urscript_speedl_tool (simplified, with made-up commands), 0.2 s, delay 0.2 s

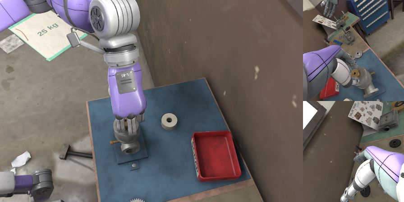R 17 341 -70, 74 29 61, 50 36 -79, 96, tips 15 -12 123, 21 106 124, 4 106 125, -13 107 122. L -55 478 260, -1 100 1, -24 -1 97, 20, tips 14 -28 124, 25 -62 126, 7 -63 125, -10 -41 62. Camera 611, 0 84 55, 100 -1 0

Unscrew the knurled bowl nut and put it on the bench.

right: speedl(in_tool([0.000, 0.000, 0.000, 0.00, 0.00, 0.00]), a=5)
right: rq_move(0)
right: set_thumb([0.000, 0.000, 0.000])
right: set_index([0.000, 0.000, 0.000])
right: set_middle([0.000, 0.000, 0.000])
right: set_ring([0.000, 0.000, 0.000])
left: speedl(in_tool([0.000, 0.000, 0.000, -0.03, 0.01, -1.85]), a=5)
left: rq_move(242)
left: set_thumb([0.006, 0.001, 0.000])
left: set_index([0.000, 0.000, 0.000])
left: set_middle([0.000, 0.000, 0.000])
left: set_ring([0.000, 0.000, -0.005])
